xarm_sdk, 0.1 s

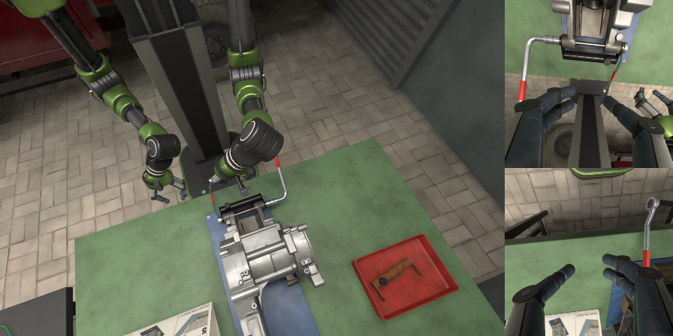R 405 -164 866, 28 6 -96, -2 100 6, 40, tips 0 -29 145, 12 28 146, -12 28 147. L 480 57 1020, -16 -2 -99, 0 -100 2, 40, tips 0 29 146, 12 -28 147, -12 -28 147. Base. Camera 784 42 1682, -43 10 -90, 33 94 -5
right.set_servo_cartesian([405.0, -164.4, 866.2, 176.5, 16.2, -180.0])
right.set_gripper_position(267)
right.move_thumb(0.0, -28.9, 145.1)
right.move_index(11.5, 27.6, 146.5)
right.move_middle(-11.5, 27.9, 146.6)
left.set_servo_cartesian([479.6, 57.0, 1019.5, 178.6, 9.3, -0.1])
left.set_gripper_position(270)
left.move_thumb(0.0, 29.0, 145.5)
left.move_index(11.5, -28.1, 146.7)
left.move_middle(-11.5, -28.3, 146.7)
base.move(0.0, 0.0, 0.0)

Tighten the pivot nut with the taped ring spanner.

right.set_servo_cartesian([405.0, -166.6, 865.7, 176.3, 16.1, -180.0])
right.set_gripper_position(268)
right.move_thumb(0.0, -29.4, 145.2)
right.move_index(11.5, 27.7, 146.5)
right.move_middle(-11.5, 28.1, 146.8)
left.set_servo_cartesian([479.6, 54.3, 1019.7, 178.8, 9.3, 0.0])
left.set_gripper_position(269)
left.move_thumb(0.0, 28.8, 145.1)
left.move_index(11.5, -27.7, 146.5)
left.move_middle(-11.5, -27.9, 146.5)
base.move(0.0, 14.6, -0.1)
